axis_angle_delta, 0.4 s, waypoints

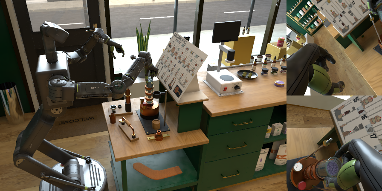R 626 22 296, -5 -7 -100, 74 67 -8, 29, tips 15 16 124, 15 74 125, 6 45 63, -10 43 56, -22 41 51. L 470 306 383, 18 -3 -98, -97 17 -18, 31, tips 15 -15 124, 15 -78 125, 6 -43 74, -10 -40 66, -21 -39 59. Base. Camera 159 -1460 1074, 24 83 -50, 96 -28 -1

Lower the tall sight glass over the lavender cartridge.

right position: 0.0 0.0 -0.4; gripper: 1.4; thumb: 0.1 2.1 -0.4; index: 0.2 -2.1 -0.5; middle: 0.0 0.0 0.0; ring: 0.0 -0.1 0.0; little: 0.1 0.0 0.0
left position: 0.0 0.0 0.0; thumb: 0.0 0.0 0.0; index: 0.0 -0.1 0.0; middle: 0.0 0.0 -0.1; ring: 0.0 0.0 0.0; little: 0.0 0.0 0.0
base: 0.0 0.0 0.0
